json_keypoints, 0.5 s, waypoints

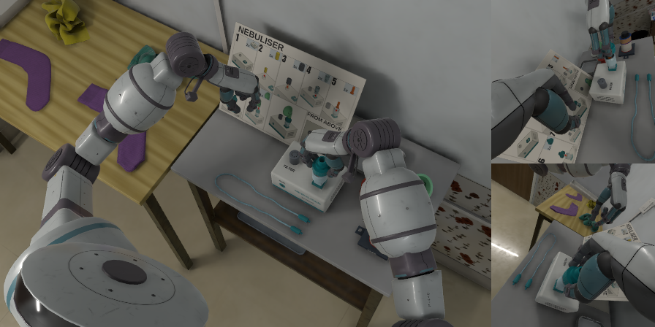R 669 146 975, -1 0 -100, -17 98 0, 39, tips 22 29 153, 30 88 154, 5 89 154. L 636 410 1008, 0 -1 -100, -82 57 0, 5, tips 21 -40 153, 24 -76 155, 9 -54 93. Base. Camera 170 -289 2220, 26 41 -88, 74 -66 -9
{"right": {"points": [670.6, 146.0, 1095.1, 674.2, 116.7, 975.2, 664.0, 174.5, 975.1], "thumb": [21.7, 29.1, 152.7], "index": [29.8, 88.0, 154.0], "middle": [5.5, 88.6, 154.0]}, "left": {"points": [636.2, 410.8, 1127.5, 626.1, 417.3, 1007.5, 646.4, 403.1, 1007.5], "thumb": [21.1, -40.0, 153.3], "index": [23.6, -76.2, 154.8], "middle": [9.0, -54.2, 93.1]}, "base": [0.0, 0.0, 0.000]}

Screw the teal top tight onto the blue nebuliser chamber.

{"right": {"points": [669.9, 148.8, 1086.9, 672.3, 126.6, 967.0, 665.1, 170.2, 966.9], "thumb": [22.9, 52.7, 146.6], "index": [29.2, 72.8, 150.1], "middle": [6.1, 80.6, 151.3]}, "left": {"points": [636.5, 410.1, 1127.2, 626.0, 416.8, 1007.2, 647.1, 402.1, 1007.3], "thumb": [21.1, -40.2, 153.3], "index": [23.4, -76.4, 155.2], "middle": [8.9, -54.2, 93.2]}, "base": [0.6, 0.5, 0.000]}
